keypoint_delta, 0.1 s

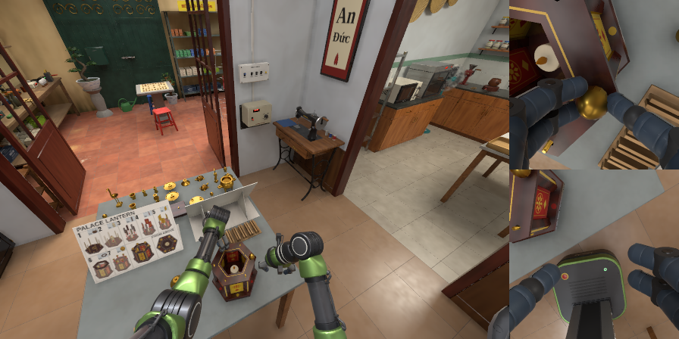R 80 745 354, 0 99 17, 100 0 2, 53, tips 0 -36 145, 12 35 146, -12 34 146. L -157 857 512, 15 98 -16, -69 22 69, 16, tips 0 18 145, 12 -14 146, -12 -17 147. Base. Head -6 38. Camera 1841, 0 62 79, 100 0 0

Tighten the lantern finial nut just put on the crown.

R500500500496500500505500500i500500500m500500500 L513499508495498483453504492t500488496i500508497m500512496 B500500500
